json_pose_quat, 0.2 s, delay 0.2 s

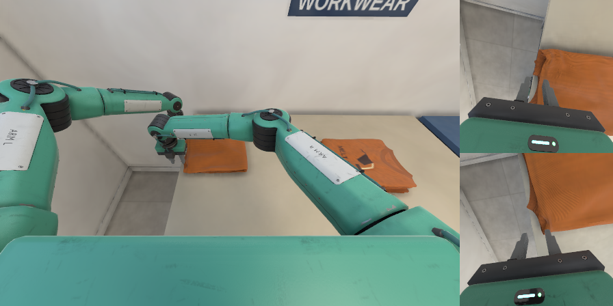R 527 240 84, 0 -1 -100, 1 -100 1, 36. L 695 249 69, 0 -1 -100, 1 -100 1, 26. Base. Head 0 53. Camera 131 2 667, 60 0 -80, 0 -100 0
{"right": {"position": [0.527, 0.240, 0.084], "rotation": [0.004, 1.000, 0.007, -0.002], "gripper": 0.036}, "left": {"position": [0.695, 0.249, 0.069], "rotation": [0.005, 1.000, 0.004, 0.000], "gripper": 0.026}, "base": [0.000, 0.000, 0.000], "head": [0.000, 0.919]}

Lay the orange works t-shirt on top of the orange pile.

{"left": {"position": [0.715, 0.242, 0.082], "rotation": [0.005, 1.000, 0.003, 0.002]}, "head": [0.000, 0.918]}
